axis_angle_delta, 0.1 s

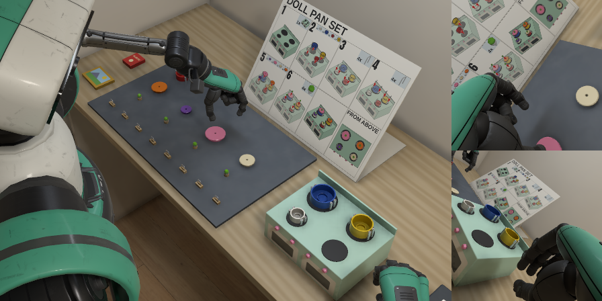R 538 -172 136, 21 46 -86, 36 79 50, 12, tips 15 33 124, 21 60 125, 4 61 125, -12 61 122, -28 63 109. L 453 388 100, 0 -1 -100, -100 7 0, 33, tips 15 -13 124, 15 -80 125, 7 -44 74, -10 -40 66, -21 -39 59. Base. Camera 99 -584 1029, 24 66 -71, 94 -34 0

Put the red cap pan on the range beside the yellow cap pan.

right position: 0.0 0.0 0.0; thumb: 0.0 0.0 0.0; index: 0.0 0.0 0.0; middle: 0.0 0.0 0.0; ring: 0.0 0.0 0.0; little: 0.0 0.1 0.0
left position: -0.6 5.3 -0.8; rotation: 0.00 0.04 1.00 0.5; gripper: 3.4; thumb: 0.0 0.0 0.0; index: 0.0 0.0 0.0; middle: 0.0 0.0 -0.1; ring: 0.0 0.0 0.0; little: 0.1 0.0 0.0
